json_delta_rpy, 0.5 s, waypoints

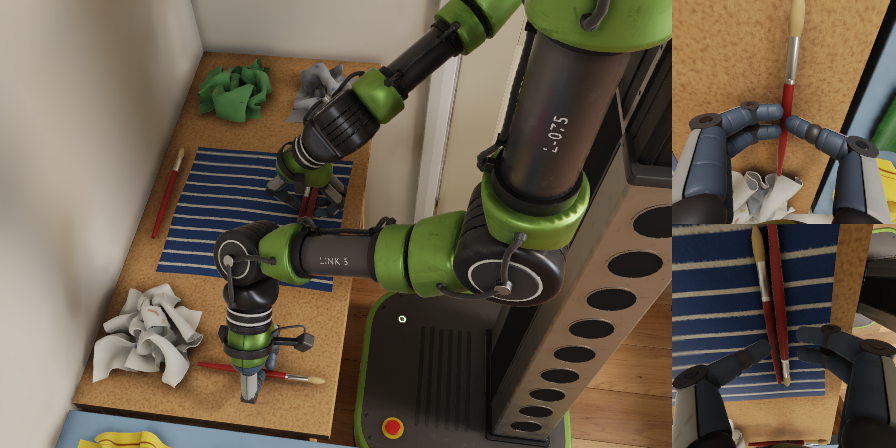R 336 -60 789, 0 1 -100, -100 3 0, 24, tips 0 -21 130, 12 20 131, -12 20 131. L 360 238 777, 0 0 -100, 3 100 0, 2, tips 0 10 129, 12 -10 131, -12 -9 131. Base. Camera 173 586 1697, 10 -56 -82, -99 -14 -3

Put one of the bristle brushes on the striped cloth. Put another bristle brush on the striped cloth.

{"right": {"position": {"x": -0.6, "y": 0.0, "z": 17.9}, "thumb": {"thumb_x": 0.0, "thumb_y": 0.2, "thumb_z": 0.3}, "index": {"index_x": 0.0, "index_y": 0.1, "index_z": -0.1}, "middle": {"middle_x": 0.0, "middle_y": 0.1, "middle_z": -0.1}}, "left": {"position": {"x": -0.2, "y": -0.3, "z": 18.6}, "grip": 0.00, "thumb": {"thumb_x": 0.0, "thumb_y": -2.5, "thumb_z": -1.5}, "index": {"index_x": 0.0, "index_y": 2.6, "index_z": -1.5}, "middle": {"middle_x": 0.0, "middle_y": 2.4, "middle_z": -1.4}}}
